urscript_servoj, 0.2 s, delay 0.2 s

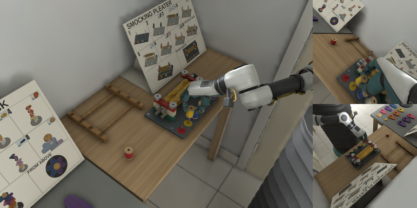R joints -31 28 121 -14 -55 57, 323 -380 93, 16 -8 -98, 86 -48 18, 19, tips 15 28 124, 24 61 126, 7 62 125, -10 43 56, -22 42 51. Torso joints 408. Base. Camera 559 261 789, -12 -69 -71, -99 14 3
servoj([-0.5329, 0.4963, 2.1062, -0.2374, -0.9575, 0.9875])
rq_move(205)
set_thumb([0.015, 0.028, 0.124])
set_index([0.024, 0.061, 0.126])
set_middle([0.007, 0.062, 0.125])
set_ring([-0.010, 0.043, 0.056])
set_little([-0.022, 0.042, 0.051])
set_torso([0.408])
set_base([0.000, 0.000, 0.0000])

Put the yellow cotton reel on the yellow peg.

servoj([-0.5336, 0.4810, 2.0848, -0.2605, -0.9495, 0.9985])
rq_move(243)
set_thumb([0.017, 0.042, 0.120])
set_index([0.022, 0.054, 0.124])
set_middle([0.006, 0.058, 0.124])
set_ring([-0.010, 0.043, 0.055])
set_base([0.000, 0.000, 0.0001])
